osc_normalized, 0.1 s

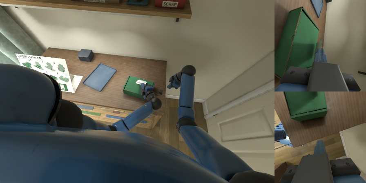R 587 -70 138, 3 26 -96, 100 2 3, 0. L 523 131 157, 71 59 -39, 47 1 88, 0. Base. Camera 93 22 833, 46 16 -87, 33 -94 0

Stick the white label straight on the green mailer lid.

[0.000, 0.007, -0.001, 0.000, 0.000, 0.000, 1.00, 0.012, -0.005, -0.026, 0.000, 0.000, 0.000, 1.00, 0.000, 0.002, 0.000]
